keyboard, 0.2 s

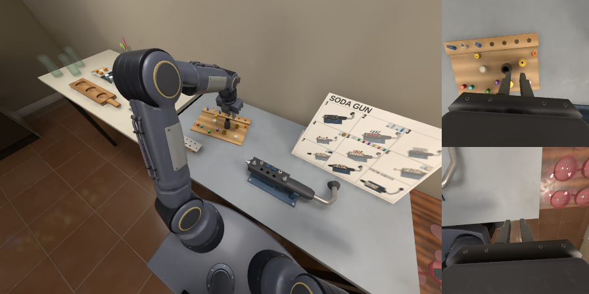R 512 437 -49, 0 100 0, 84 0 -54, 20. L 52 501 553, 16 96 24, 84 0 -54, 19. Base. Head 33 54. Camera 620, 0 81 58, 100 0 0

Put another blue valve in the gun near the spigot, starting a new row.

L> a24 f5 w41
